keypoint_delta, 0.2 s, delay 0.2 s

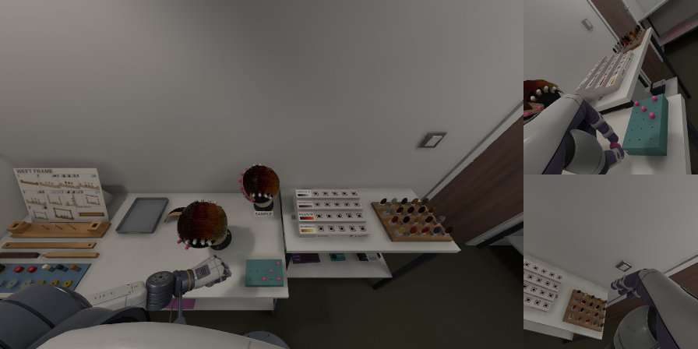R 509 81 214, 0 100 0, 23 0 97, 96, tips 15 -12 123, 21 106 124, 4 106 125, -13 107 122, -28 104 102. L -129 706 199, 32 93 20, -80 37 -47, 0, tips 16 -36 124, 16 -57 126, 7 -45 63, -10 -43 56, -22 -42 51. Base. Head 13 44. Camera 855, 0 70 72, 100 0 0

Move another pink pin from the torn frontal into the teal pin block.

R501500500499500500499500500 L581513536467508480461517477t501487496i502514495m500500500r500500500l501500500
